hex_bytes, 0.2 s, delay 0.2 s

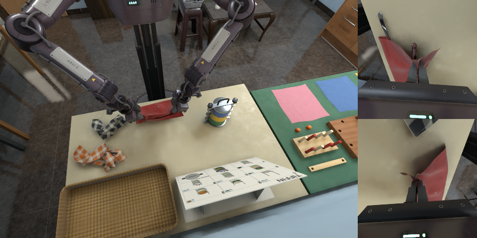R -201 783 474, 30 93 21, -23 -14 96, 2. L -22 783 518, -36 93 5, 24 14 -96, 2. Base. Camera 844, 1 86 51, 100 -1 0

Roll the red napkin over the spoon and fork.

7FF80B7FD800800800FFF7FF7F57FD800800800FFF8FA800800
